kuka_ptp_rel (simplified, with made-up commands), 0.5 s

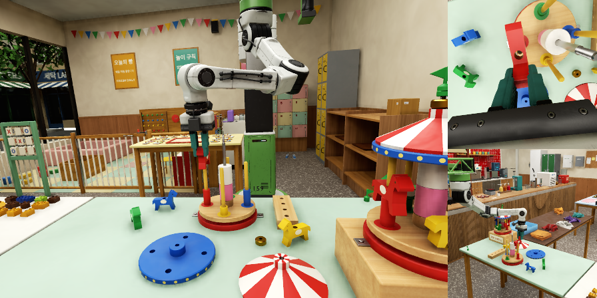R joints -27 57 83 85 -62 -97 -54, 764 -178 231, -12 0 -99, 1 100 0, 21. Torso joints 608. Base. Camera 1475 7 382, -97 -15 -20, -15 99 -5

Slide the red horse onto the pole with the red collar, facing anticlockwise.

PTP_REL {A1 0.04, A2 -0.93, A3 0.24, A4 -1.01, A5 0.93, A6 0.93, A7 -0.25}
GRIP(0.3)
